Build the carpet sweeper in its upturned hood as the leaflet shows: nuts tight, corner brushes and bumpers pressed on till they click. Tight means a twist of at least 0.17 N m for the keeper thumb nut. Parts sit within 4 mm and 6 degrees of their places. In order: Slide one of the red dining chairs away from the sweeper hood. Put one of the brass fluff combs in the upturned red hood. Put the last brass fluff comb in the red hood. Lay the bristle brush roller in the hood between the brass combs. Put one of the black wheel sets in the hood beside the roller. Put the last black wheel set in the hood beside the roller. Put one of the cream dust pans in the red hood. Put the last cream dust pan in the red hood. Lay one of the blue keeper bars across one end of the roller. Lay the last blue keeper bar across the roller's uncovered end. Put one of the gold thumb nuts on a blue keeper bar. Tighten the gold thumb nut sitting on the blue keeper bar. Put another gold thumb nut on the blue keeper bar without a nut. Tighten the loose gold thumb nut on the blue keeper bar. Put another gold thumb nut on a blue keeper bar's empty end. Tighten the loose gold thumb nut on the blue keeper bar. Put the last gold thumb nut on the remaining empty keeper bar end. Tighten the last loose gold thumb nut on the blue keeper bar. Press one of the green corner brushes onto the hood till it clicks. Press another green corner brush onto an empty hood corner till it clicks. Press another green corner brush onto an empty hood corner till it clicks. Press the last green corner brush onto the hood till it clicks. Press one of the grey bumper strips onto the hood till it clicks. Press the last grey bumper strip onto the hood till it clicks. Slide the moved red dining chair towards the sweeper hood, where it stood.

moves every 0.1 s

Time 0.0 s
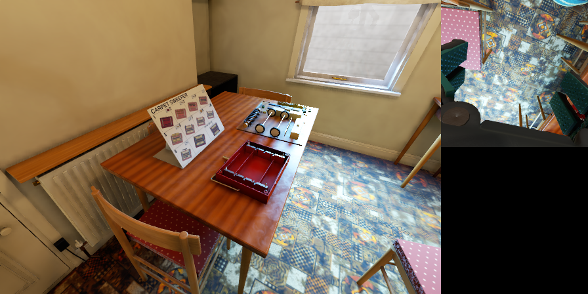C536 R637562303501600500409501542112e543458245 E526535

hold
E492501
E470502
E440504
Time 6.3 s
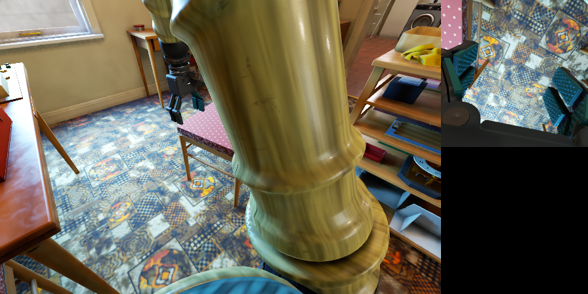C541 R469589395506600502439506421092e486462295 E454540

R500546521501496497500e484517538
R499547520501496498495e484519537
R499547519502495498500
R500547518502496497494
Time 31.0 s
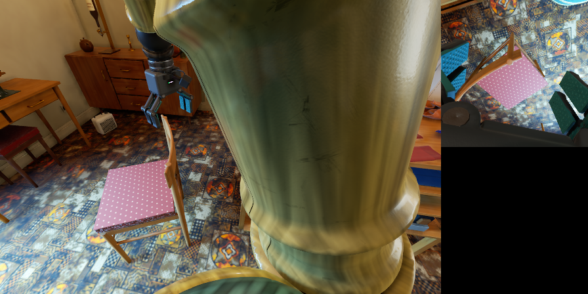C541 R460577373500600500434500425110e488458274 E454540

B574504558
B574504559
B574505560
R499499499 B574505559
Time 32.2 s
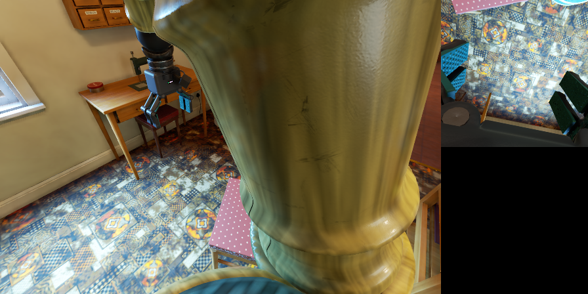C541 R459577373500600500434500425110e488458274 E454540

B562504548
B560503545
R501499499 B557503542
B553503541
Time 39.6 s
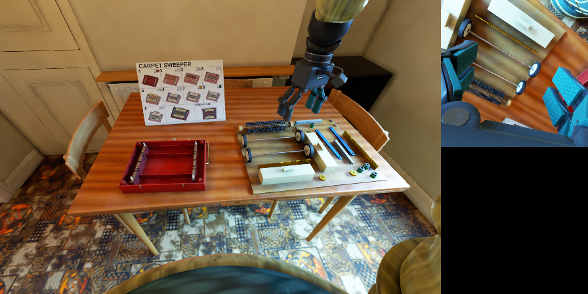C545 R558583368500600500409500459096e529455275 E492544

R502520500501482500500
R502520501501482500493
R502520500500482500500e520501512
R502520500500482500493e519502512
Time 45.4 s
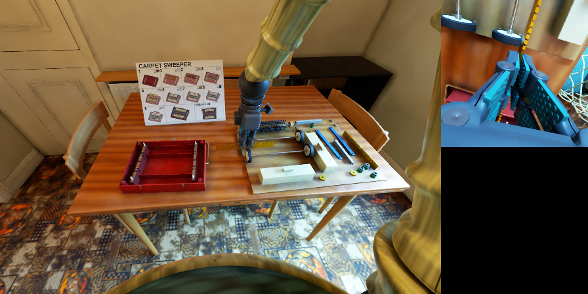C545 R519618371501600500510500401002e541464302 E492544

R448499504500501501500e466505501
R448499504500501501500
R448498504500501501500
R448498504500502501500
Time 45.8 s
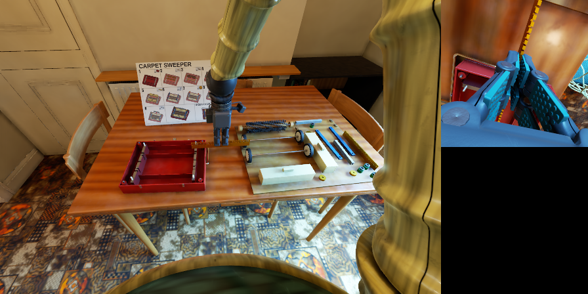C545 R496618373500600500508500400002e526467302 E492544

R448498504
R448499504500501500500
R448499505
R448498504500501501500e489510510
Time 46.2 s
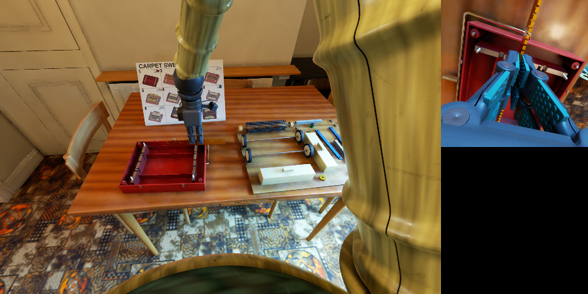C545 R473617375501600500507500400002e512471302 E492544

R449498504e498511516
R451500505500501501500e495513518
R453505504500501501500e494516520
R459511503501501501500e491517519
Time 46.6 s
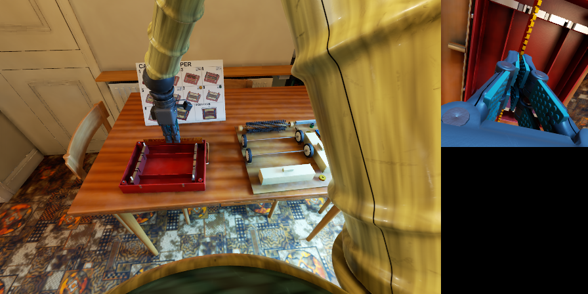C545 R451619376501600500505500400002e509477309 E492544

R472517503501501501500e489516516
R484520502500501501500e493515516
R493518500e500512515
R499513500e504508511
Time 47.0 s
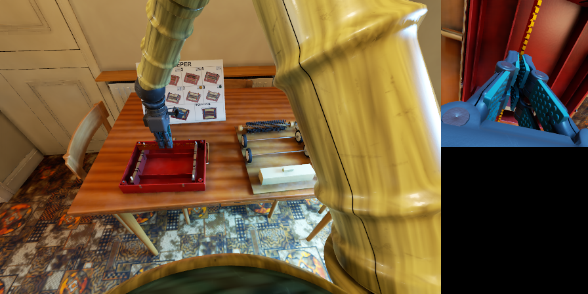C545 R445627376500600500504500400002e506484316 E492544

R501505500e503503506
Re501501502
hold
R500500500
hold
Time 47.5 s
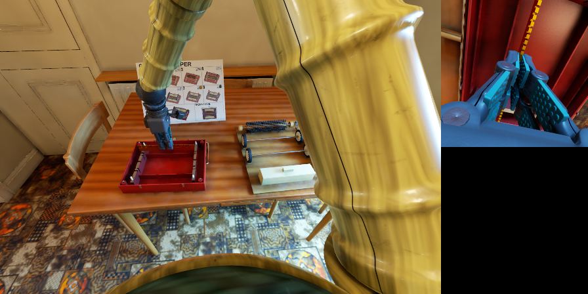C545 R445628376500600500504500400002e506485317 E492544

hold
R500502498
R501504497
R501505497
R501504497500499499500
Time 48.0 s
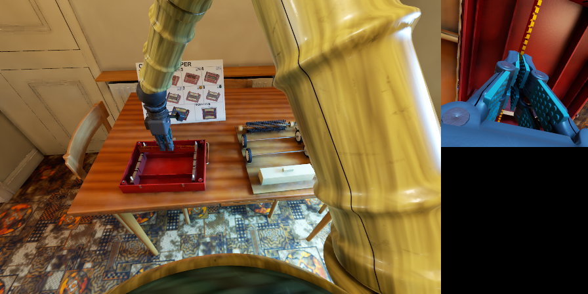C545 R445629376500600500504500400002e506485317 E492544

R501504498
R500504499
R500505499
R501507500
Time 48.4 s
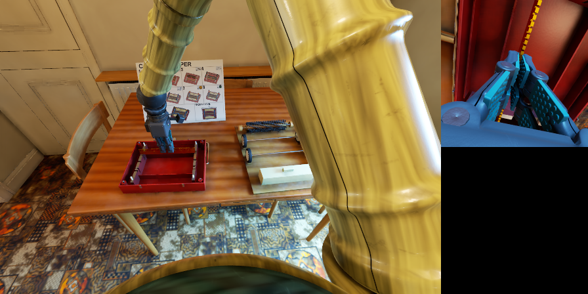C545 R445631375501600500505500400002e505486318 E492544

R500509500
R500510500
R500511499
R500511499
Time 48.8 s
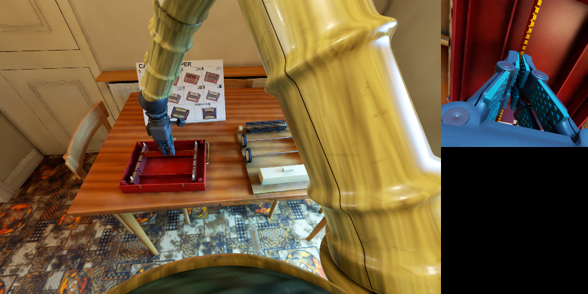C545 R446636375501600500505500400002e503488320 E492544

R500509499
R500507499
R500505499
R500503500
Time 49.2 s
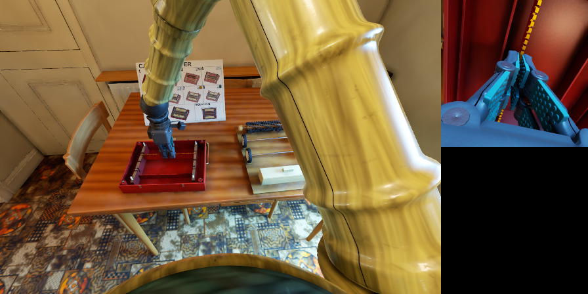C545 R446639375501600500505500400002e502490321 E492544

hold
hold
R500500499
hold
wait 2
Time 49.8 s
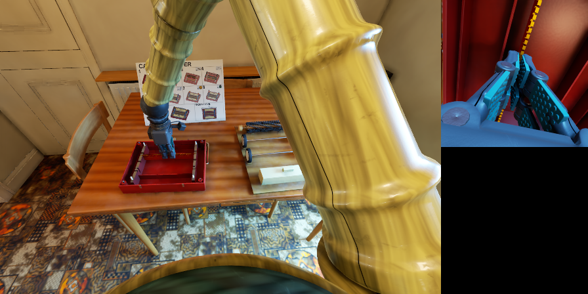C545 R446639375501600500505500400002e502490321 E492544

R500500499500500500510
R500500499500500500505
R500500500
hold
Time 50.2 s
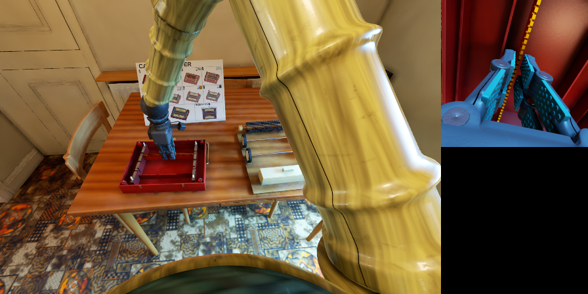C545 R446639375501600500505500400011e502490321 E492544

R500496500
R500488500
R500477500500501500500
R501468500
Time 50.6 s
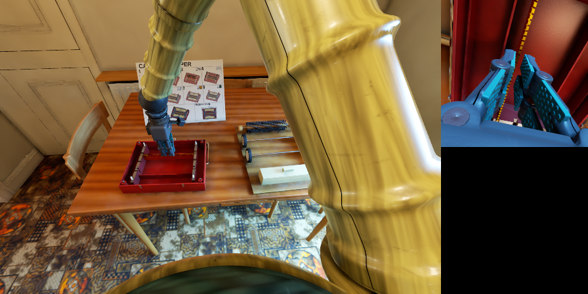C545 R446632375501600500504500400011e504487319 E492544

R507466500500504500503
R518469500500509500500
R532477502500511500500
R544487503500511500500
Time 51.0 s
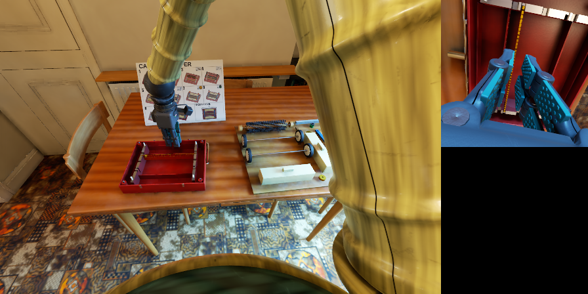C545 R456621376500600501491501400014e512479313 E492544

R551495504499510500500
R553500504499510500500
R553501503500511499503
R553501503500511499500
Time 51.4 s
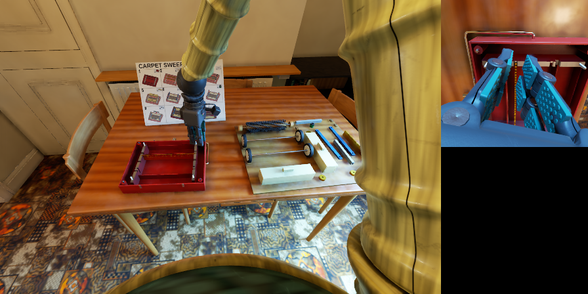C545 R479620378500600500475500403017e524473312 E492544

R553501503500510499500
R554502504500510499500e522493497
R554502504500511500503e522494498
R553501503500511500500
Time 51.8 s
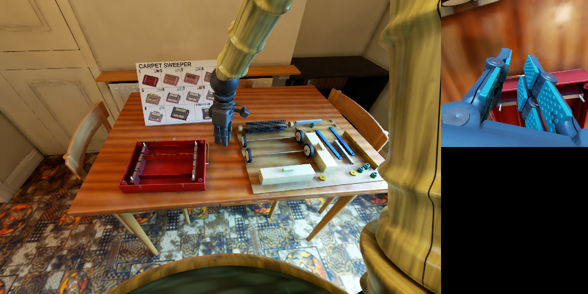C545 R503621380499600500460500408020e536471311 E492544

R553501504500511499500
R553502504500511499500
R553501504500510499503
R553501503500510499500
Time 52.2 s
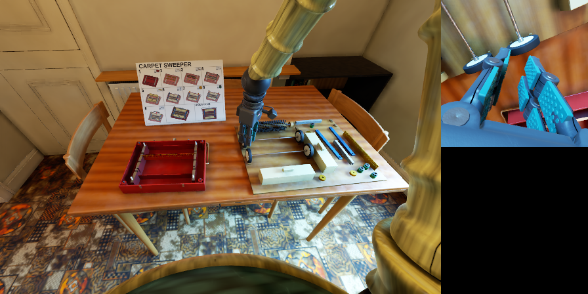C545 R527621381500600500445500416023e548469311 E492544

R553501503500511499500
R553502504500511499500
R553502504500510499500
R553501504500510499500
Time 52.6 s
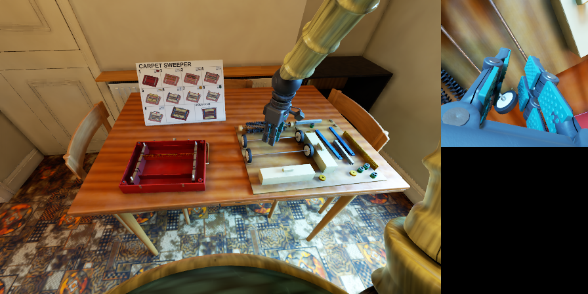C545 R551622383500600500432500426023e560469311 E492544

R553501504500511499504
R553501504500511499500
R553501504500511499505
R553501504500511499500
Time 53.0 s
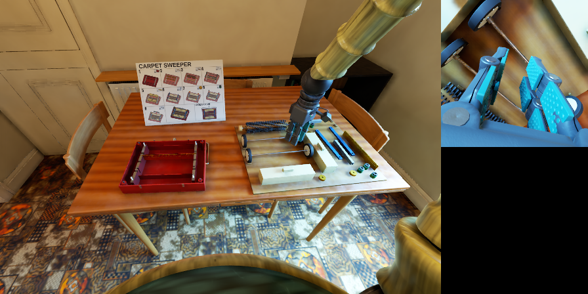C545 R574623385500600500421500439028e572471311 E492544

R553501504500510500500
R553501504500510500500
R554502503500511499503e518507502
R553501504500511499500
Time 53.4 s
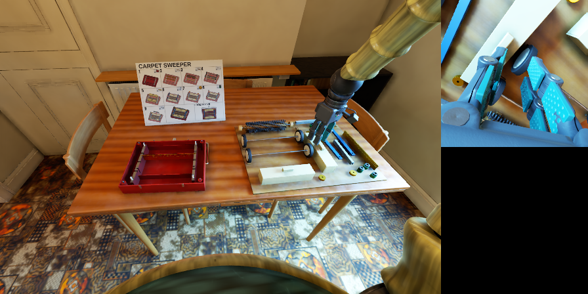C545 R598623387499600500412499453031e583473311 E492544

R552501504500511499500
R554501504500511499500
R554502504500511499503
R553501503500510499500
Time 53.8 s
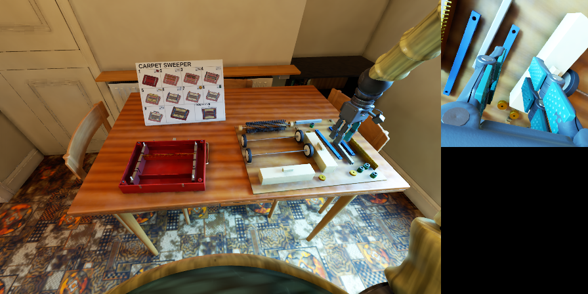C545 R622624389499600500405499468034e594478312 E492544

R552501503500510499500
R552502503500509499500
R549505503500509499500
R542508503500509499500
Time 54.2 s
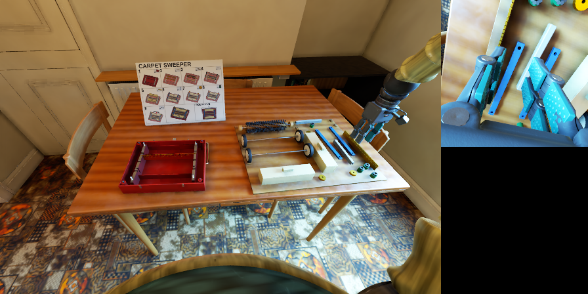C545 R644625390499600500402499482034e605484313 E492544

R529509502501507499503
R515509500501504499503
R504506500500502499503
R500502500
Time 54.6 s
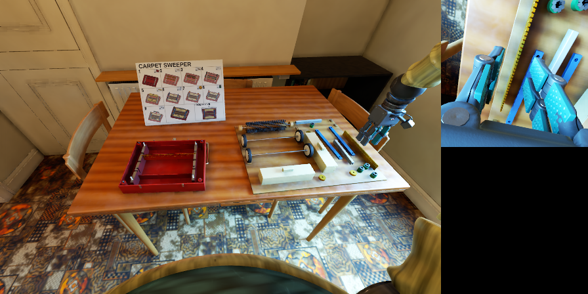C545 R650629391500600500401500487037e609488315 E492544

R499500500
hold
hold
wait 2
R498499500
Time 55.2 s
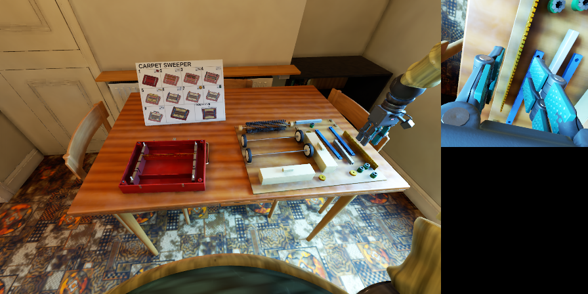C545 R650629391500600500401500487037e609488316 E492544

hold
hold
hold
R498504500500500501485
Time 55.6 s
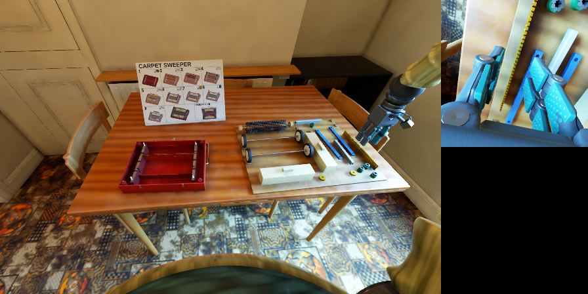C545 R650629391500600500401500487037e608488316 E492544

R497510501500499501477
R497514502
R498515501
R499514500
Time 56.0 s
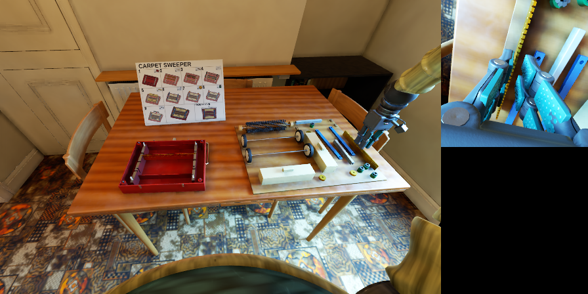C545 R649636392500600500401500486014e610491318 E492544

R499514500
R499512500
R500508500
R500504499
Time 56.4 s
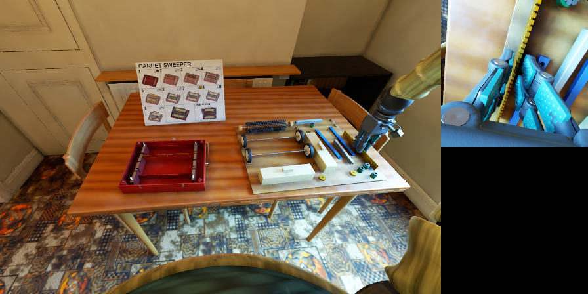C545 R649640392499600500401499486014e611494320 E492544

hold
R499499500
R499499500500500500486
R499499500
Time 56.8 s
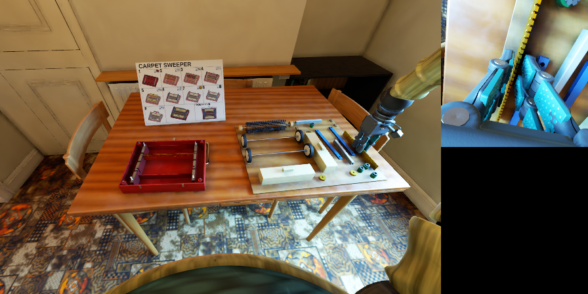C545 R649641392499600500401499486008e611494321 E492544

hold
hold
hold
hold
R500491500
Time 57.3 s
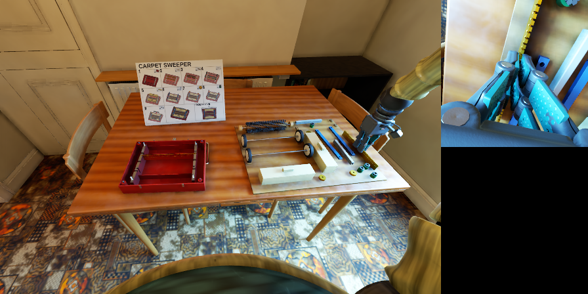C545 R649640392499600500401499486002e611494321 E492544

R500482500
R499472499
R496465499500498500500
R487466498500494500500
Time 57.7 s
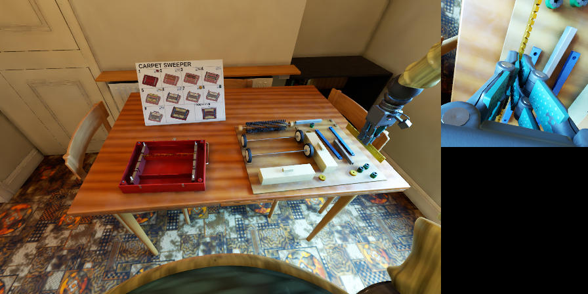C545 R648628392499600500401499484002e609488316 E492544

R475471496500490500500
R462479494500488499500
R452487493500489500500
R447494492500490500500
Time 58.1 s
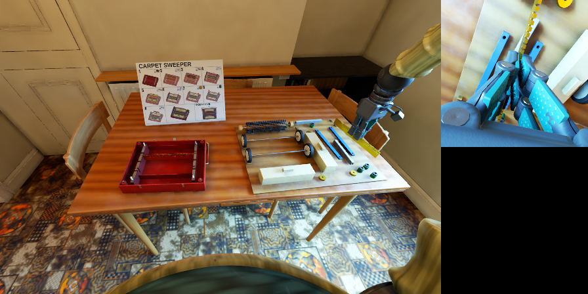C545 R631620389500600501405500468002e601479309 E492544

R447497492499490500500
R446498492499490501500
R446498492500489501500
R447498492500489501500
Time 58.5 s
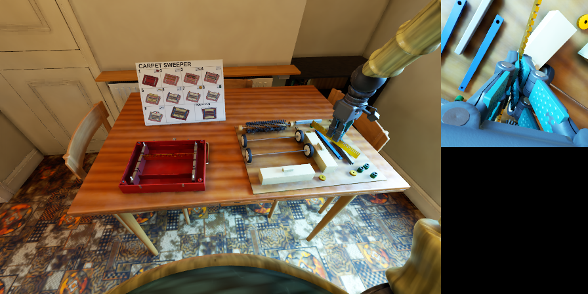C545 R607620385500600500412500453002e590473307 E492544

R447498491500490501500
R447498492500490500500
R447498492500489500500
R447498492500489501500
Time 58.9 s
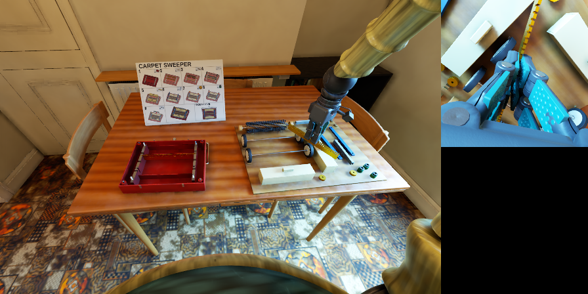C545 R584619381501600500421501439002e579469306 E492544

R448498492500490501500
R448498492500490501500e474494498
R447498492500490501500e474494498
R446498492500489501500e477495498
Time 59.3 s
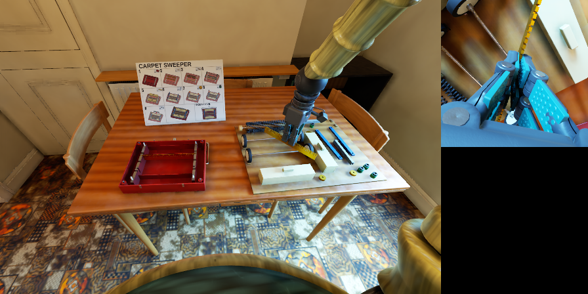C545 R561619377501600500431501428002e568466304 E492544

R447498492500489501500e478496498
R448498492500490501500e478497498
R447498492500490501500e478498498
R447498492500489500500e478499499
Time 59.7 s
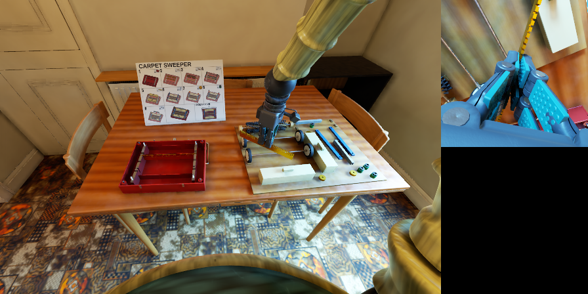C545 R538619373501600500444501417002e556465303 E492544

R447498492500489500500e478500499
R447498492500490501500e478500499
R447498493500490501500e478501500
R447498493500490501500e478502500
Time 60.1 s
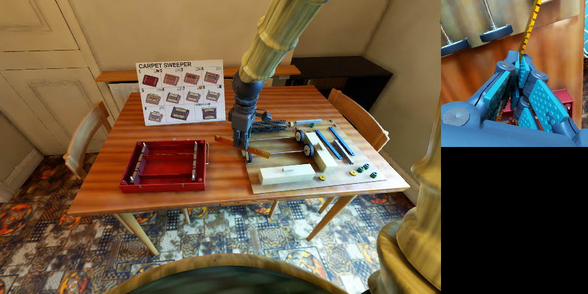C545 R514618369501600501458501409002e544464303 E492544

R447498492500489501500e477502500
R447498492500489501500e477503501
R447498493500490501500e478504501
R447498493500490501500e477505501
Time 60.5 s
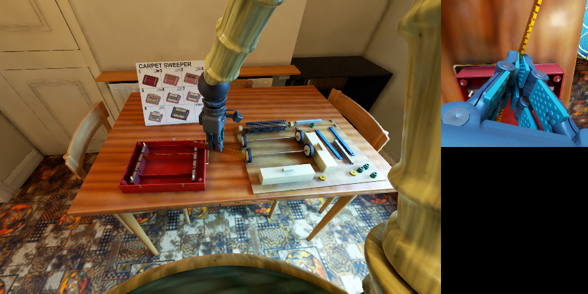C545 R491618365501600500473501404002e533466302 E492544

R447498492500489501500e477505501
R447497493500489501500e477506502
R447498493500490501500
R447499492500490501500
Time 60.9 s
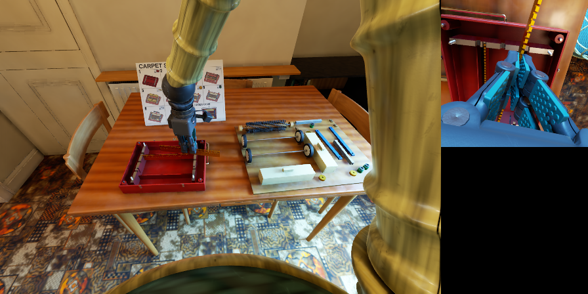C545 R468617362501600500489501401002e521468302 E492544

R448501492500490501500
R453505494500491501500
R460511495500491501500
R473518496500494501500
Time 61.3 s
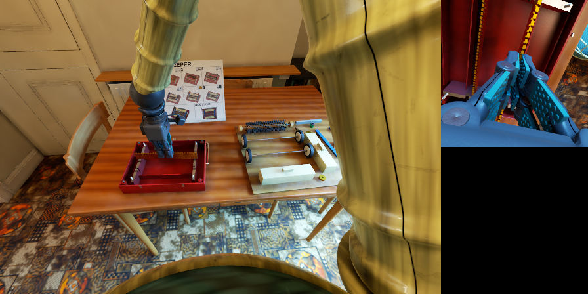C545 R449621359500600500503500400002e510473304 E492544

R485521498e488514513
R494519499500499500500e496512515
R499513500e501508513
R500506500e502504507
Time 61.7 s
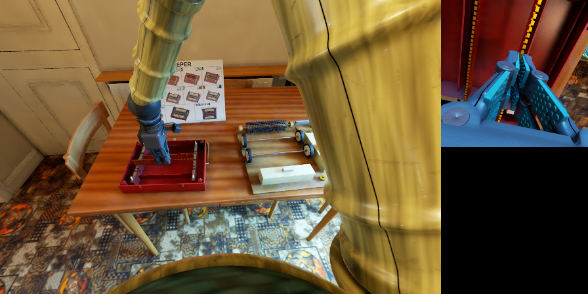C545 R446628358501600500505500400002e507478309 E492544

R500502500e501501502
hold
hold
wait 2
R501500500
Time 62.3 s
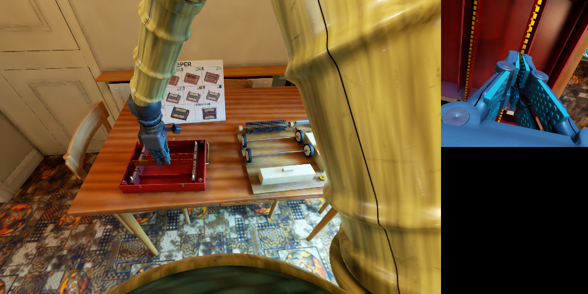C545 R446629358501600500505500400002e507479310 E492544

R502500500
hold
hold
hold
R499503500
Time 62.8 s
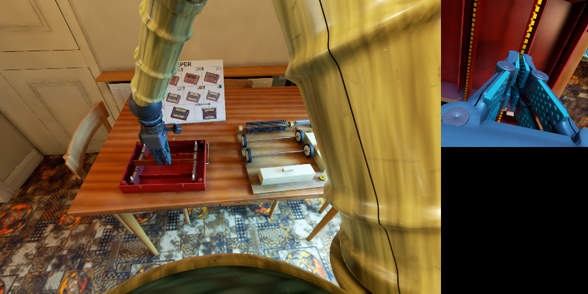C545 R447629358501600500505500400002e507479310 E492544

R499507500
R499508500
R500508500
R500508500
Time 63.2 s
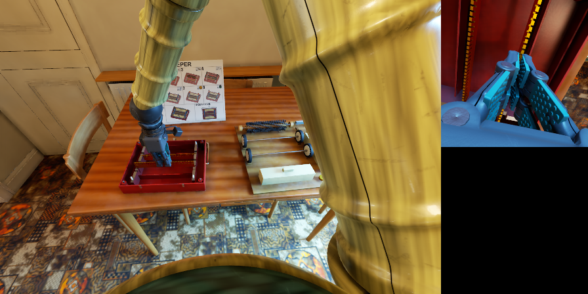C545 R446632358501600500505500400002e506481312 E492544

R500510500e500506508
R500511499e502508511
R500511499e502507510
R500509500
